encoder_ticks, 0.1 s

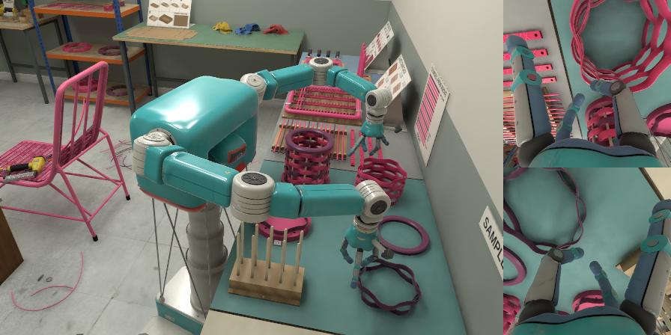R joints 90 28 -83 53 -82 83 32, 594 -134 109, 0 1 -100, -99 -17 0, 17, tips 0 -16 123, 96 0 109, 0 15 123, -96 0 109. L joints 71 77 -66 93 -86 86 -4, 484 416 141, 1 0 -100, 82 -57 1, 17, tips 0 15 123, 93 0 112, 0 -15 123, -93 0 112. Torso joints 415. Base. Camera 679 -920 880, -39 74 -54, 88 47 2
3075,2368,1107,2646,1112,2990,2409,17,0,-16,123,96,0,109,0,15,123,-96,0,109,2853,2929,1292,3105,1073,3029,2003,17,0,15,123,93,0,112,0,-15,123,-93,0,112,415,0,0,2048

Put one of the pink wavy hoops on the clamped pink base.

3061,2314,1103,2567,1100,2975,2283,18,0,-16,123,96,0,108,0,16,123,-96,0,108,2853,2929,1292,3105,1073,3029,2003,18,0,15,124,96,0,109,0,-16,123,-96,0,109,415,0,0,2048
